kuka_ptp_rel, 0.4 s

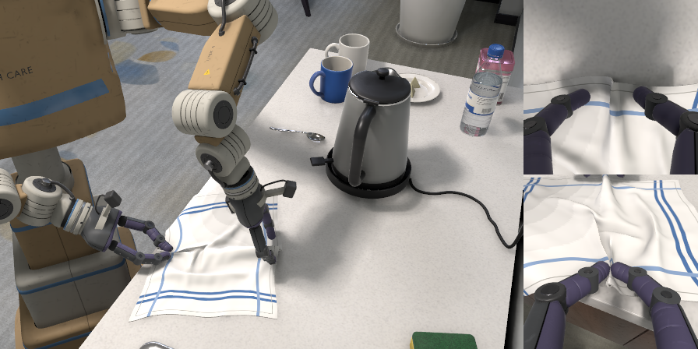R joints 89 -12 -130 86 5 -29 -161, 390 201 923, 37 79 -50, 90 -43 0, 0, tips 0 -9 147, 0 7 148. L joints 110 31 -128 88 -73 2 -58, 459 387 935, 11 29 -95, 93 -37 0, 41, tips 0 30 146, 0 -28 147. Torso joints 521. Camera 1088 138 1690, -71 26 -65, 36 93 -2

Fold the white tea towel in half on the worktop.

L: PTP_REL {A1 0.06, A2 -0.05, A3 0.07, A4 0.12, A5 -0.10, A6 0.02, A7 0.15}
L: GRIP(41.9)
L: SET_thumb({thumb_x 0.0, thumb_y -3.6, thumb_z -0.1})
L: SET_index({index_x 0.0, index_y 5.2, index_z -0.4})
